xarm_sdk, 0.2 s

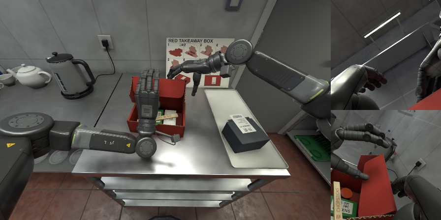R 586 -94 994, 13 31 -94, 42 85 33, 96, tips 15 -12 123, 20 106 124, 4 106 125, -13 107 122, -28 104 102. L 553 5 1031, 98 -16 13, 13 -2 -99, 85, tips 15 4 124, 21 -96 125, 4 -97 125, -12 -97 121, -27 -96 107. Base. Head -3 36. Camera 155 -5 1280, 72 -4 -70, -5 -100 1
right.set_servo_cartesian([585.6, -93.6, 994.3, 160.6, -0.9, 154.1])
right.set_gripper_position(850)
right.move_thumb(14.7, -11.8, 122.8)
right.move_index(20.1, 106.0, 123.7)
right.move_middle(3.7, 106.5, 125.0)
right.move_ring(-12.7, 106.5, 121.9)
right.move_little(-27.6, 104.5, 102.1)
left.set_servo_cartesian([552.7, 5.1, 1030.6, -82.3, -0.1, -99.6])
left.set_gripper_position(752)
left.move_thumb(14.8, 3.6, 124.4)
left.move_index(20.8, -96.0, 125.4)
left.move_middle(3.8, -96.6, 125.0)
left.move_ring(-12.0, -97.2, 121.2)
left.move_little(-27.0, -95.8, 106.6)
base.move(0.0, 0.0, 0.0)
head.move(-2.9, 35.6)

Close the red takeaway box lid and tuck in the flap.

right.set_servo_cartesian([572.0, -91.0, 991.0, 161.1, 0.4, 155.1])
right.move_thumb(14.7, -11.9, 122.8)
right.move_index(21.5, 106.7, 124.2)
right.move_middle(3.7, 106.3, 125.1)
right.move_ring(-12.6, 106.7, 121.9)
right.move_little(-27.6, 104.6, 102.1)
left.set_servo_cartesian([555.9, 5.1, 1015.9, -84.4, 0.2, -99.6])
left.set_gripper_position(811)
left.move_thumb(14.0, 10.4, 122.6)
left.move_middle(3.8, -96.5, 125.0)
left.move_ring(-12.1, -97.1, 121.2)
left.move_little(-27.8, -97.9, 105.6)
base.move(0.0, -0.1, 0.0)
